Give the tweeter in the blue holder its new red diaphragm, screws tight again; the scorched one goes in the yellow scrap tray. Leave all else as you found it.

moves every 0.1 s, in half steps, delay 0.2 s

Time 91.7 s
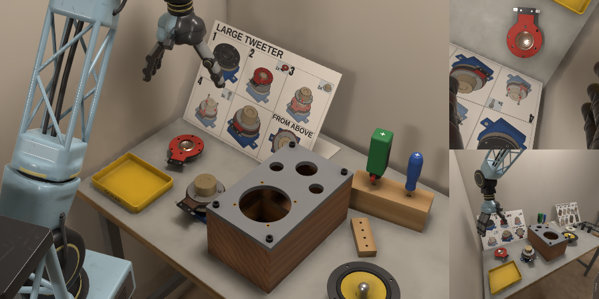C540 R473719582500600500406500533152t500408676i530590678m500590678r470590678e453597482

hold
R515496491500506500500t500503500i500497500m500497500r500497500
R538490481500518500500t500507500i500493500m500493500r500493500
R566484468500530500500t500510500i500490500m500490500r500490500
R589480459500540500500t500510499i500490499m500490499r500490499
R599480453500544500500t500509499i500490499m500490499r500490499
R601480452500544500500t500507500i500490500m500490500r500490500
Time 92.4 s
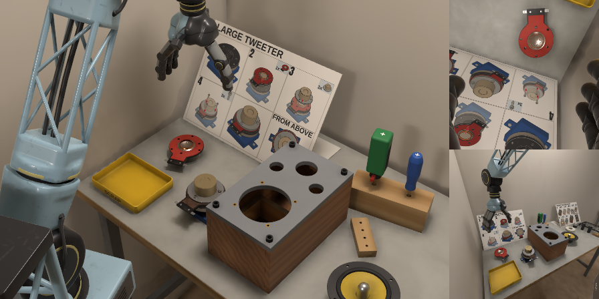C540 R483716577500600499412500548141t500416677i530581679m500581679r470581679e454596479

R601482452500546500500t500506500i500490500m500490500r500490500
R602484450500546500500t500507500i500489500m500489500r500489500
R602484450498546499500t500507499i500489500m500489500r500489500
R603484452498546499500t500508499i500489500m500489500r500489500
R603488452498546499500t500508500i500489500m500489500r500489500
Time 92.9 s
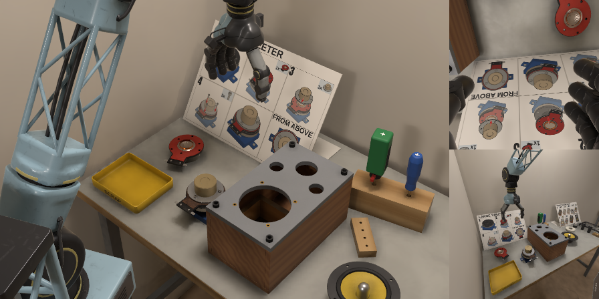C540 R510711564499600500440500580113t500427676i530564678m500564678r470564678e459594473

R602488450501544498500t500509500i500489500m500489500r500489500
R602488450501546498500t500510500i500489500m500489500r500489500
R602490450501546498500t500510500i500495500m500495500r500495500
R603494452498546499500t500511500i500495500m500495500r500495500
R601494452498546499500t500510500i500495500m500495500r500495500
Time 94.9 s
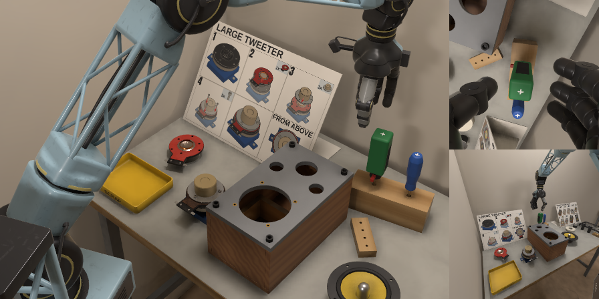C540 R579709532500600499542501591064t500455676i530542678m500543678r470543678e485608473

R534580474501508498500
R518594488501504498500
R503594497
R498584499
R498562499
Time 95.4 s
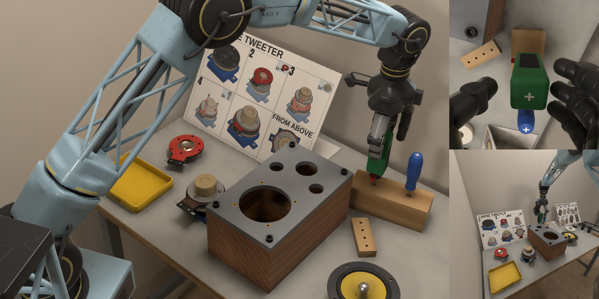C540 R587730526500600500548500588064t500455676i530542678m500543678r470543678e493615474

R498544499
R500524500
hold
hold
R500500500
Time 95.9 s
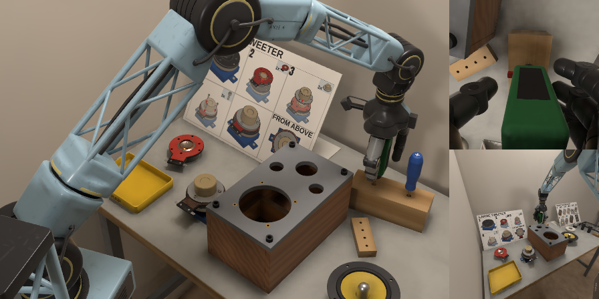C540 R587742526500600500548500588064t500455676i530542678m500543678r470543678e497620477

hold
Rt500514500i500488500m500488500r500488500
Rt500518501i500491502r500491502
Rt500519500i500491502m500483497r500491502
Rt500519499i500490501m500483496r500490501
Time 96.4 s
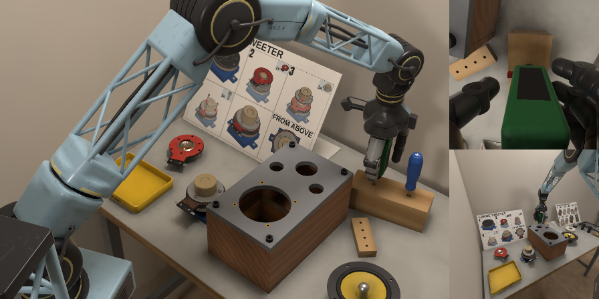C540 R587743526500600500548500588053t500461676i530537678m500537678r470537678e497620477

Rt500520497i500488499m500483496r500488499
Rt500522495i500487498m500484495r500487498
Rt500523493i500486497m500483495r500490498
Rm500482495
Rm500480495
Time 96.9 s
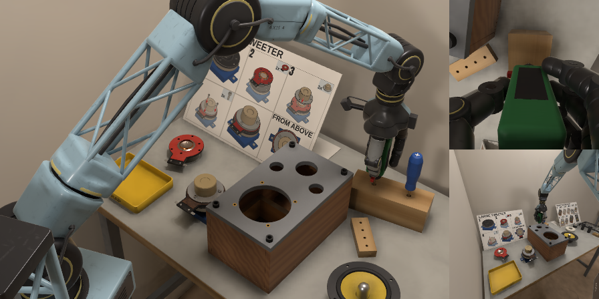C540 R587742526500600500548500588036t500476677i530529680m500535678r470521679e497620477

hold
hold
R500472500
R500444500
R500414500
R500402500
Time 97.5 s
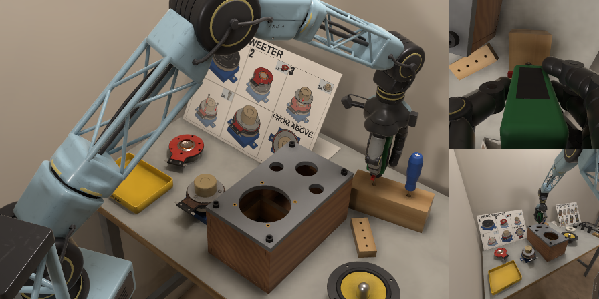C540 R587739526500600500548500588036t500476677i530529681m500536678r470517678e496619477

R498412501
R489436503500504500500
R466474512499514502500
R442504518499522502500
R426520522499526502500
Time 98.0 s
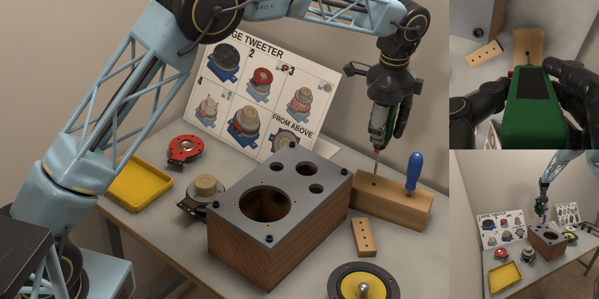C540 R585719526501600500550500587036t500476677i530529681m500536679r470517678e490612473

R426526522499526502500
R448542516500518500500
R473558509500510500500
R491554502
R498538499
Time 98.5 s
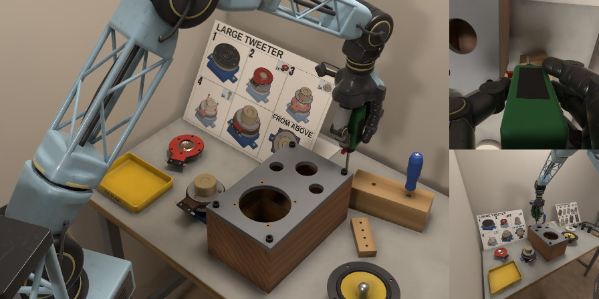C540 R569728531500600500566500575036t500476677i530529681m500536679r470517678e481607476

R498516499
R500502500500500500500
hold
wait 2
R497498497
R493498494
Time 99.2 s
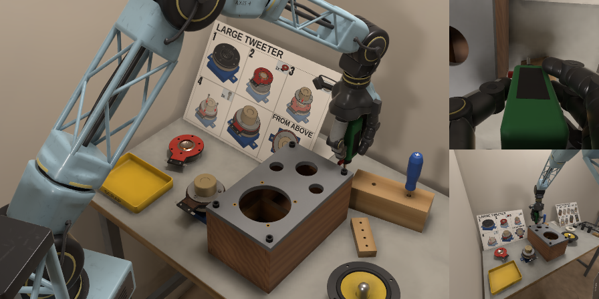C540 R569735531499600499567501574036t500476677i530529681m500536679r470517678e483610479

R492498492
R494496492
R494496492
R494498492
R492498492
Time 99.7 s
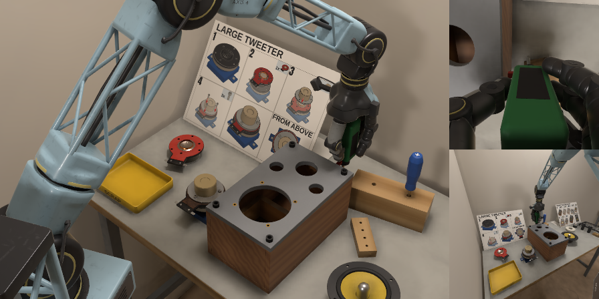C540 R567735530499600499567501574036t500476677i530529681m500536679r470517678e482609478

R494498492
R494496492
R492498492
R490498489
R492496492
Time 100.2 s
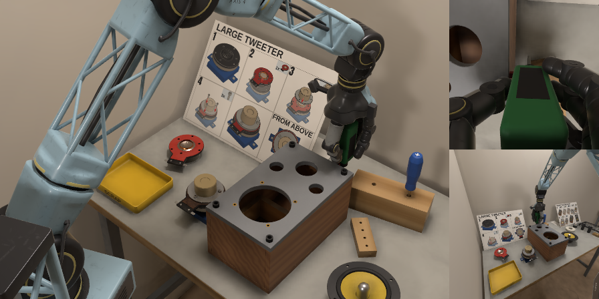C540 R566735528499600500567501574036t500477677i530530681m500536679r470517678e481607477

hold
hold
R499498498499500502500
hold
hold
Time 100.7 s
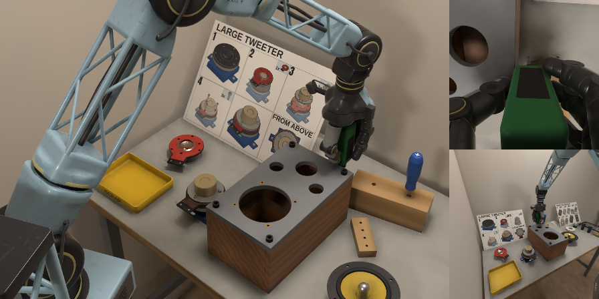C540 R564735527499600500567501574036t500477677i530530681m500536679r470517678e480606476

R505494505
R509486513
R516470519
R514454516
R510442511
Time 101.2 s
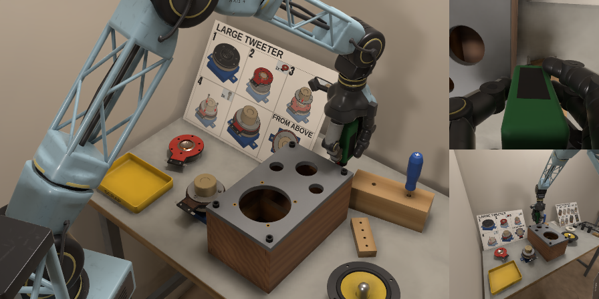C540 R566733528499600499567502574036t500477677i530530681m500536679r470517678e481607476

R501436504
R490422499
R480408499500498500500
R464402497
R445410496500496500500
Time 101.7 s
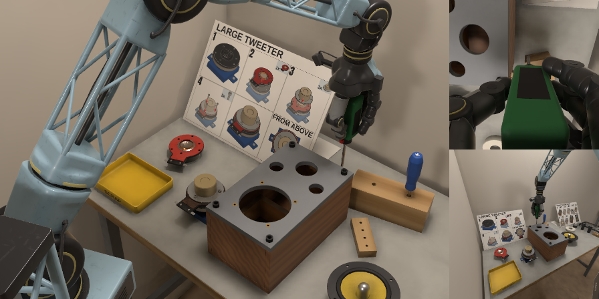C540 R566716530499600499567501574036t500477677i530530681m500536679r470517678e478604474

R427428494500494500500
R413444494500492500500
R403466493499492502500
R396484494499492502500
R394500493499492502500
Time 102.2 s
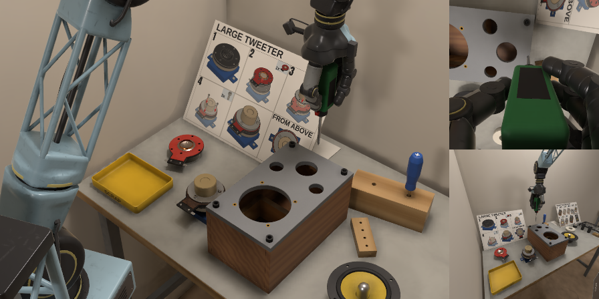C540 R548697529500600500563500578036t500477677i530530681m500536679r470517678e462592465

R394508493499492502500
R396516494499492502500
R398520494499492502500
R400526495500492500500
R401530493500492500500
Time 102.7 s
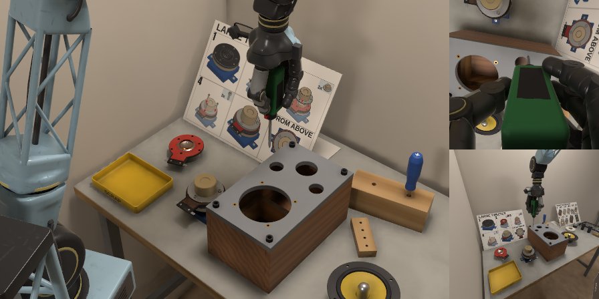C540 R520699527499600500557501582036t500477677i530530681m500536679r470517678e446584455

R403534491499492502500
R407536492499492502500
R419534495499494502500
R433528497499496502500
R453520498499496502500
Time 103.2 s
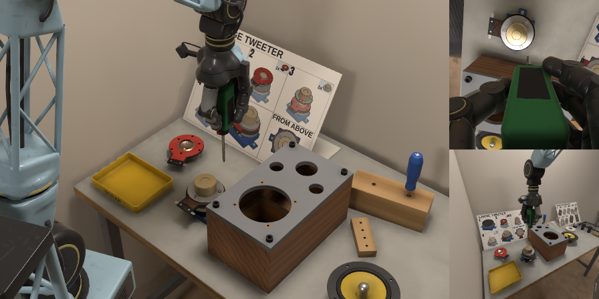C540 R495709525499600499551501586036t500477677i530530681m500536679r470517678e436580447

R469512498
R484504498502498501500
R496500499
hold
hold
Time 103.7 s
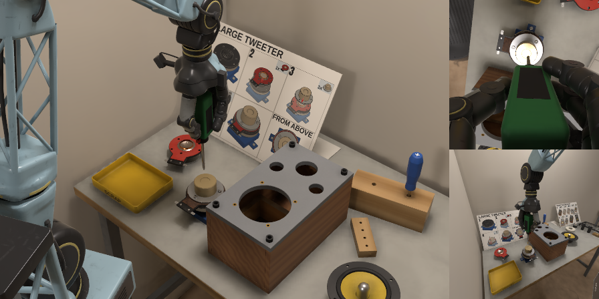C540 R485713524499600500549501587036t500477677i530530681m500536679r470517678e433579445

R489506487
R478514472
R472522464
R474528464
R483536477
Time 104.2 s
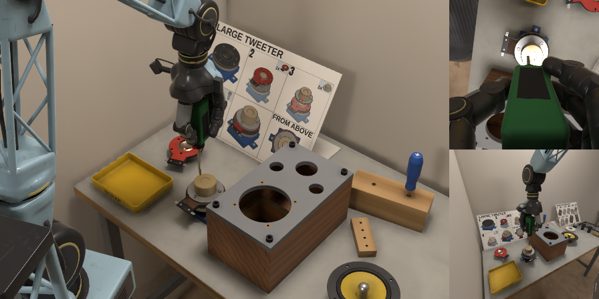C540 R482715520499600500549501587036t500477677i530530681m500536679r470517678e432579444

R494538490
R500532500
R502520501
R500508500
hold
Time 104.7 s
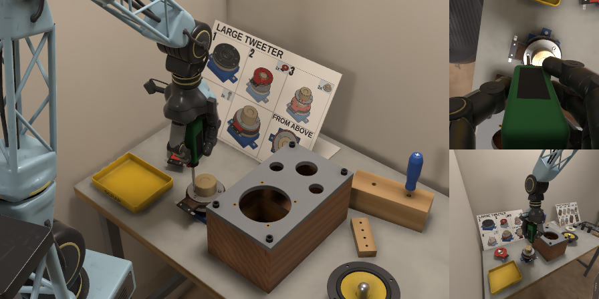C540 R479725517499600500549501587036t500477677i530530681m500536679r470517678e432579444

hold
hold
R501500498
R501506498
R498510499
R500510500
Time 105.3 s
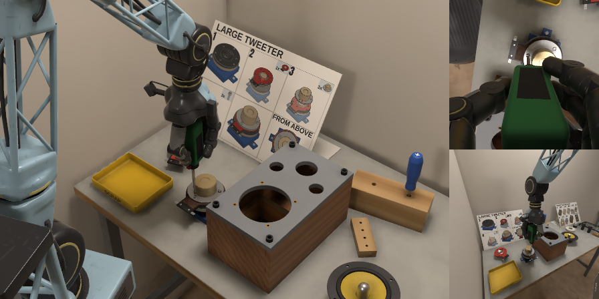C540 R480726516499600500549501587036t500477677i530530681m500536679r470517678e433579446

R500508500
R500510500
hold
R500508500
hold
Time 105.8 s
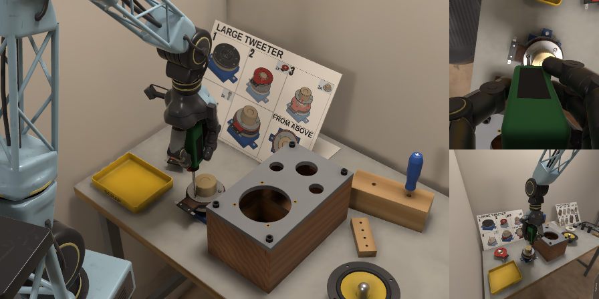C540 R479728517499600500549500587035t500477677i530530681m500536678r470517678e433579447

hold
hold
hold
hold
hold
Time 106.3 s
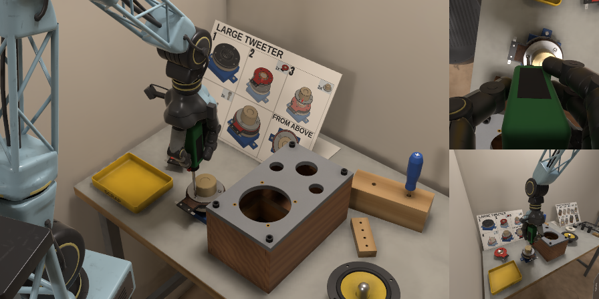C540 R479727517499600500549500587035t500477677i530530681m500536678r470517678e433579447

hold
hold
hold
R500508500
hold
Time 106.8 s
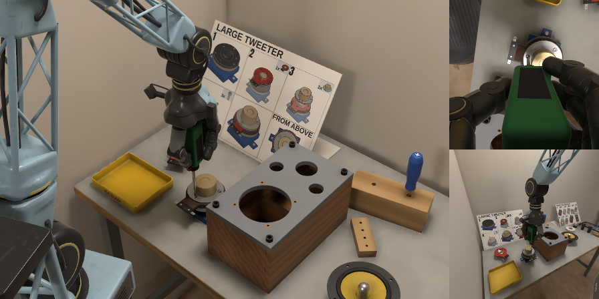C540 R479727517499600500549500587035t500477677i530530681m500536678r470517678e433579446

hold
hold
hold
hold
hold
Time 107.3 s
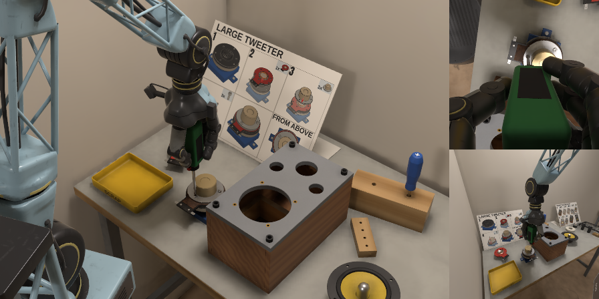C540 R479727517499600500549500587035t500477677i530530681m500536678r470517678e433579446

hold
R499508498
hold
R500510500
hold
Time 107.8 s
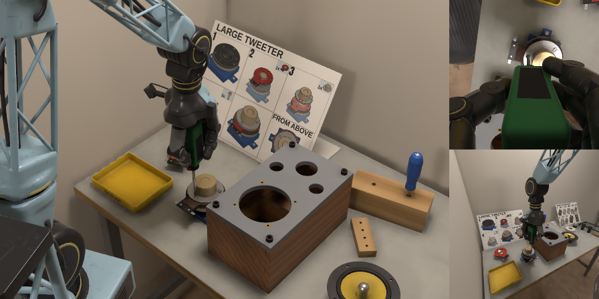C540 R479727516499600500549500587035t500477677i530530681m500536678r470517678e433579446

R500510500
hold
R500508500
hold
hold
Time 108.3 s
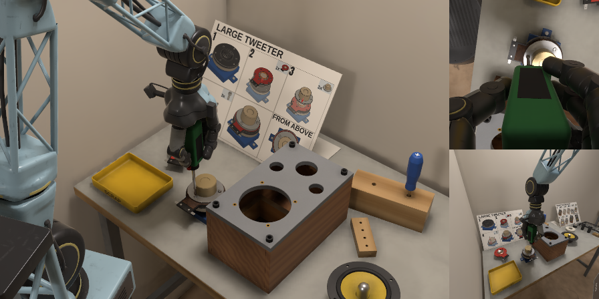C540 R479727516499600500549500587035t500477677i530530681m500536678r470517678e433579446

hold
hold
R500510500
hold
hold
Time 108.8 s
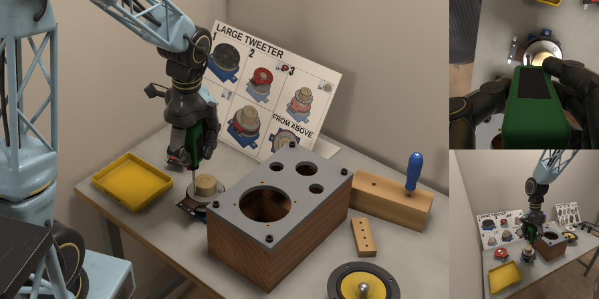C540 R479727517499600500549500587035t500477677i530530681m500536678r470517678e433579446

hold
hold
R501498498
R498488499
R492482506499500502500
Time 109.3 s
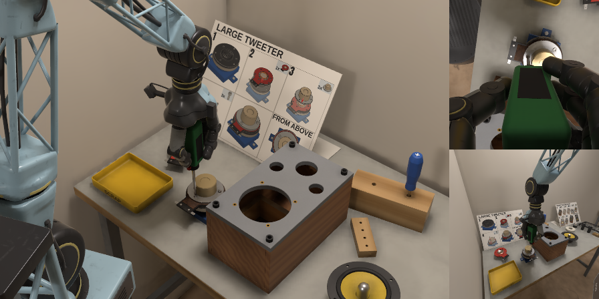C540 R479727517499600500549500587036t500477677i530530681m500536679r470517678e433579446

R484480514501500502500
R480488530
R483494543
R499498553
R515500553
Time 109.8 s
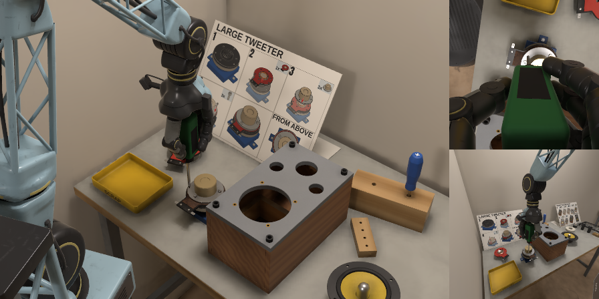C540 R476724521498600500549501587036t500477677i530530681m500536679r470517678e432579445

R533500540
R540502523
R529508508
R512514501
hold
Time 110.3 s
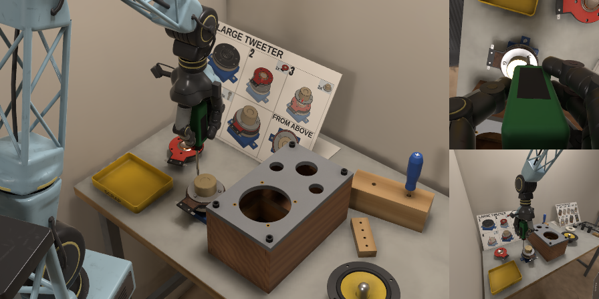C540 R482724531498600500549501587036t500477677i530530681m500536679r470517678e437582454

hold
hold
hold
R500500500
R500504500
R500508500
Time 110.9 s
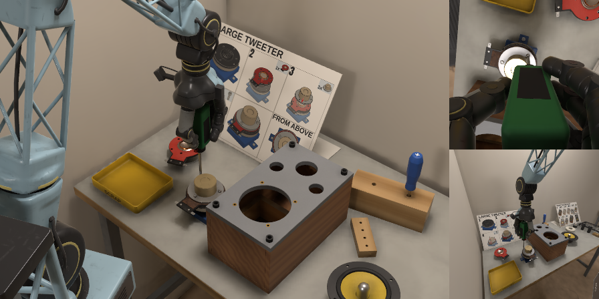C540 R483726531498600500549501587036t500477677i530530681m500536679r470517678e438582456

R499510502501500498500
R500510500
R500510500
R500510500
hold
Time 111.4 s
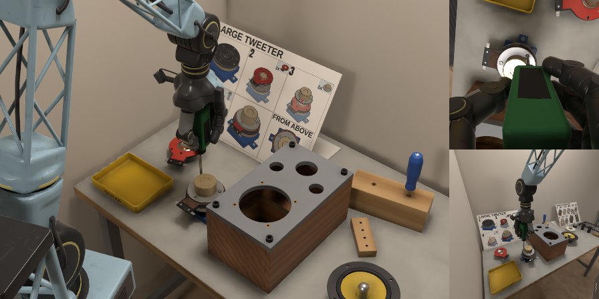C540 R483728531499600501549500587036t500477677i530530681m500536679r470517678e439583457

hold
hold
R500510500
hold
hold
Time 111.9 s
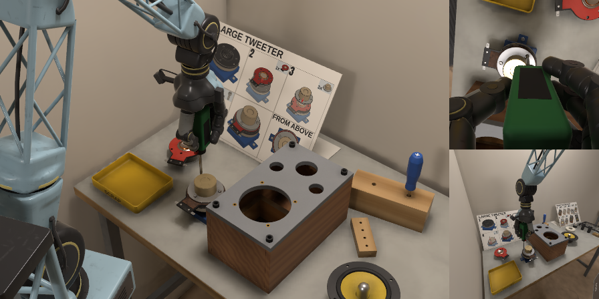C540 R483728531499600501549500587035t500477677i530530681m500536679r470517678e439583457

R500508500
hold
R500510500
hold
hold
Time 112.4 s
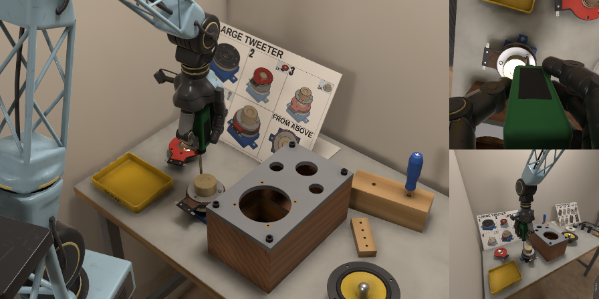C540 R483728531499600501549500587035t500477677i530530681m500536679r470517678e439583457

R500510500
hold
R500510500
R500508500
hold
